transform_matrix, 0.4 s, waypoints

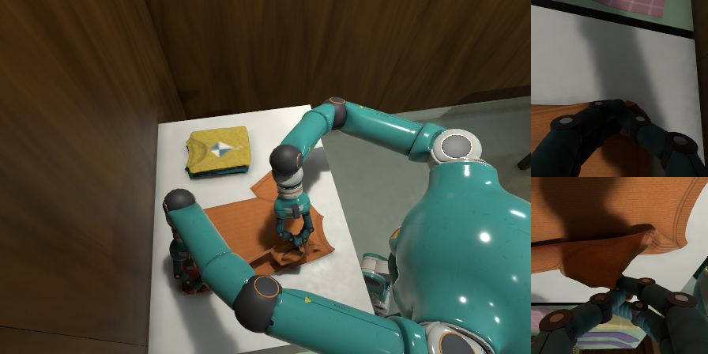R 401 59 890, -29 41 -86, -82 -57 1, 0, tips 0 -3 142, 12 6 145, -12 -2 141. L 617 239 836, -23 51 -83, 82 56 11, 0, tips 0 7 146, 12 -2 147, -12 -4 147. Base. Camera 362 339 1660, 20 -48 -85, -94 -35 -2
right matrix: 0.489 -0.821 -0.293 0.401 -0.709 -0.570 0.414 0.059 -0.508 0.005 -0.862 0.890; gripper: 0.000; thumb: 0.000 -0.003 0.142; index: 0.012 0.006 0.145; middle: -0.012 -0.002 0.141
left matrix: -0.515 0.825 -0.234 0.617 0.660 0.555 0.506 0.239 0.548 0.106 -0.830 0.836; gripper: 0.000; thumb: 0.000 0.007 0.146; index: 0.012 -0.002 0.147; middle: -0.012 -0.004 0.147
base: 0.000 0.000 0.000

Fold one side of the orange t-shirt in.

right matrix: 0.489 -0.821 -0.295 0.376 -0.708 -0.571 0.416 0.092 -0.510 0.006 -0.860 0.899; thumb: 0.000 0.011 0.133; index: 0.012 -0.009 0.138; middle: -0.012 -0.007 0.138
left matrix: -0.515 0.824 -0.235 0.606 0.659 0.556 0.506 0.252 0.548 0.105 -0.830 0.838; thumb: 0.000 -0.019 0.130; index: 0.012 0.017 0.136; middle: -0.012 0.015 0.136
